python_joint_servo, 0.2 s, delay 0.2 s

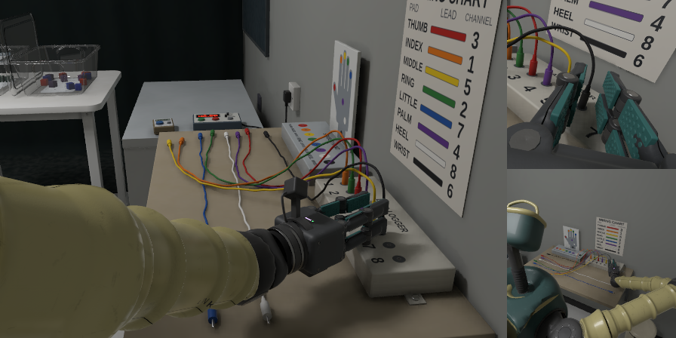R joints 102 31 53 111 -39 46 137, 822 77 884, 74 68 0, 68 -74 3, 23. Torso joints 525. Base. Camera 718 -572 1219, -9 92 -38, 100 10 0
arm.servo_j([1.778, 0.540, 0.917, 1.937, -0.686, 0.800, 2.385])
arm.gripper.move(0.023)
torso.move(0.525)
base.move(0.000, 0.000, 0.000)

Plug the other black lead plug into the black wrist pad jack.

arm.servo_j([1.933, 0.572, 0.824, 2.023, -0.747, 0.685, 2.269])
arm.gripper.move(0.032)
